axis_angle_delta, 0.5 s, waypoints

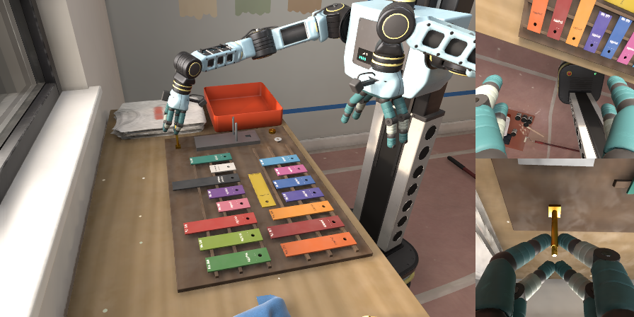R 694 -310 891, 33 -9 -94, 28 96 0, 5, tips 19 -11 132, 19 11 132, -19 7 132, -19 -7 132. L 418 260 1071, 0 0 -100, 0 -100 0, 112, tips 19 66 131, 19 -66 131, -19 -66 131, -19 66 131. Base. Camera 1024 710 1434, -42 -73 -54, -86 50 -1

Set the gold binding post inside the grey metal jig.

right position: 0.0 0.0 3.6; rotation: 0.17 -0.99 0.01 0.2; gripper: 0.0; thumb: 0.0 0.6 -0.3; index: 0.0 -1.0 -0.4; middle: 0.0 -0.6 -0.4; ring: 0.0 0.6 -0.4
left position: 0.0 0.0 0.0
